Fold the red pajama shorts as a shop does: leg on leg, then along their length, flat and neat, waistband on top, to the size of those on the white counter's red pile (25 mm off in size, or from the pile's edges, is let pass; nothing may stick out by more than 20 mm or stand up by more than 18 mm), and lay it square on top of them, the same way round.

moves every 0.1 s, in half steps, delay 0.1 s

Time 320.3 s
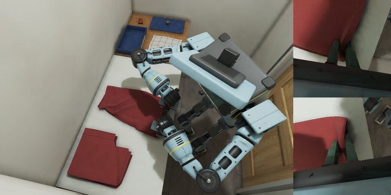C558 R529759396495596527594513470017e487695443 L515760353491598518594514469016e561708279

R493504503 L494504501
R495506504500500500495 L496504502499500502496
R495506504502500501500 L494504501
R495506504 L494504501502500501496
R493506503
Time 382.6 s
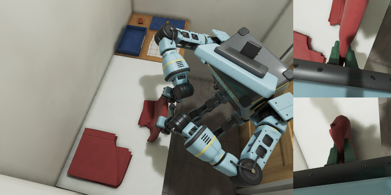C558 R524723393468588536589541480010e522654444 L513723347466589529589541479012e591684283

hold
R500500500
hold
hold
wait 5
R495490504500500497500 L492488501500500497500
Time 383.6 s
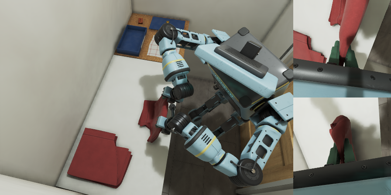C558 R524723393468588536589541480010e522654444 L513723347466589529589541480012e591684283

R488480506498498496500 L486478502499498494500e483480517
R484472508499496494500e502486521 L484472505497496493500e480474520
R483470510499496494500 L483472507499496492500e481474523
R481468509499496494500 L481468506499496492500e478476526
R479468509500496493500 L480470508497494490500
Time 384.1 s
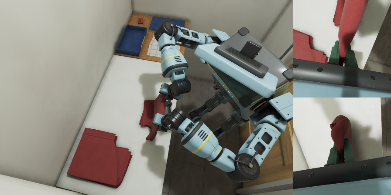C558 R520717395471589534591537481010e522652450 L509717348471591528592535482012e586678288

R475466511499496492500 L480464510497494490500
R475466514499494492500 L481464513498496489500
R475466514499494492500 L481466513498494489500
R472466514499494492500 L482466514498494489500
R471468516499494492500 L487468515498494489500
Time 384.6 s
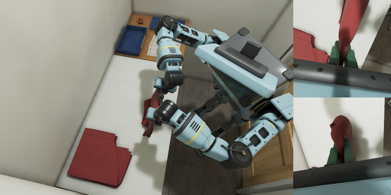C558 R513708398477592532595529486010e522651458 L503708351479595524596525486012e579672299

R470470518499492492500 L488470516497494488500
R467474518499490492500 L493474517498492486500
R467478518499488492500 L497478518498488486500
R466482520502482494500 L501482518501480486500
R462482522502476497500 L504484522502474484500
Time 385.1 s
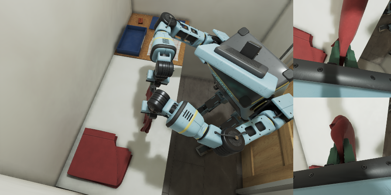C558 R504701403482594529598520495010e522651464 L501701356489597522599512495011e573667311

R458482524502472497500 L506484526503472482500
R457484525504470495500e502498524 L508484533505472484500
R456486527502470497500 L509486536505472484500
R458486527502472497500 L510486537503472482500
R460490528502472497500 L511488540503472482500
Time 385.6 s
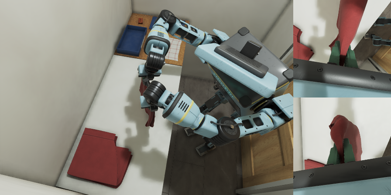C558 R493697410478594526596516522010e522652471 L503697364499597523597496522011e570665321

R461490526502470497500 L511490543503472482500
R464492526502470497500 L511492543503470482500e494490535
R468494524505472496500 L511492543505470484500
R472494524504472498500 L511494543506472485500
R479496522502472497500 L511498543506474485500
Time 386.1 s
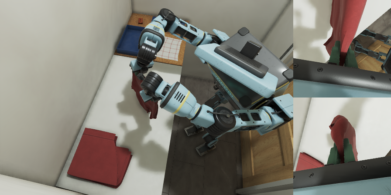C558 R483695417476594522587511548010e522654477 L506694376508596528585479547011e569663329

R482498521501474498500 L512498541507474487500
R484498523503476500500 L514498545509476491500
R485496521503476500500 L515498543509476491500
R486496519503476500500 L514498545510478490500
R489498519503476500500 L514498545509478491500
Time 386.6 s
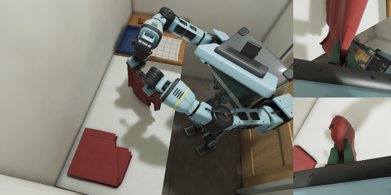C558 R478694423472594518573509568008e523656483 L510694388510592537569467564011e568665330

R489500519503478500500 L514500545507478493500e501498496
R490500517503480500500 L515498543507480493500e504496495
R493498517503480500500 L515498541507480493500
R494498515500480500500 L515498541507482493500
R495498514500482500500e509496519 L513498539507484493500
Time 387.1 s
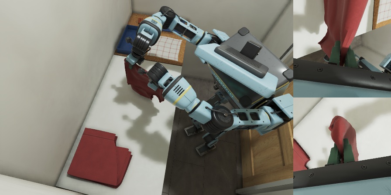C558 R475694427470594514559507580008e524658488 L513694399508589544554458573011e568665330

R497500515503484500500e508496516 L513500537507484493500
R498498513503484500500e503504512 L513500534506484495500
R497500510503486500500e503506512 L512500528504488495500
R499500509500490500500 L510498524504490495500
R501498506500494500500 L507498515
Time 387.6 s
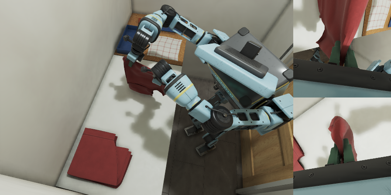C558 R474694431469594511545505589008e526659493 L517694409506586551540451578010e568665330

hold
hold
hold
L500500500
hold
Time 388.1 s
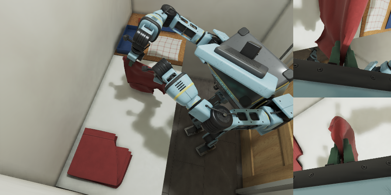C558 R474694432469594510544505590008e526659493 L517694411506585552538450578010e568665330

hold
hold
hold
hold
hold
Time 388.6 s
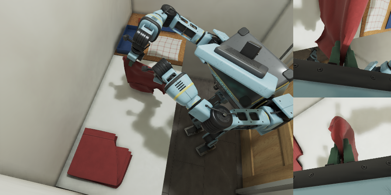C558 R474694432469594510544505590008e526659493 L517694411506585552538450578010e568665330

hold
hold
hold
hold
hold
